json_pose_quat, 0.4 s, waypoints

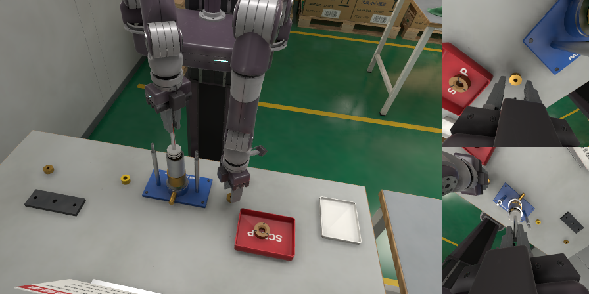R 397 -6 1095, 0 0 -100, 77 -64 0, 11. L 399 165 866, 0 0 -100, -85 -53 0, 42. Base. Camera 935 196 1596, -69 -10 -71, -18 98 5
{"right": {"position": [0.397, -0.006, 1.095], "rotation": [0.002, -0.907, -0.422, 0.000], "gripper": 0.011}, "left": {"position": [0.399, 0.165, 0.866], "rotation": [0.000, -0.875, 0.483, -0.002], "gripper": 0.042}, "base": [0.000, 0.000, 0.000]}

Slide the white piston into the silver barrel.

{"right": {"position": [0.397, -0.005, 1.086], "gripper": 0.000}}
